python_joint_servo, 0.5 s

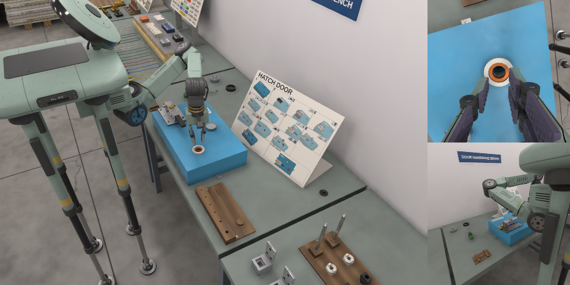R joints -22 111 64 129 57 95 -8, 429 -247 160, 0 -1 -100, -96 26 0, 26. Torso joints 609. Base. Camera 31 -1176 1042, 34 66 -67, 89 -45 0
arm.servo_j([-0.383, 1.946, 1.112, 2.246, 0.999, 1.659, -0.143])
arm.gripper.move(0.026)
torso.move(0.609)
base.move(0.000, 0.000, 0.000)

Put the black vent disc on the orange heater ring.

arm.servo_j([-0.378, 1.945, 1.119, 2.241, 1.001, 1.660, -0.141])
base.move(0.013, -0.014, 0.000)
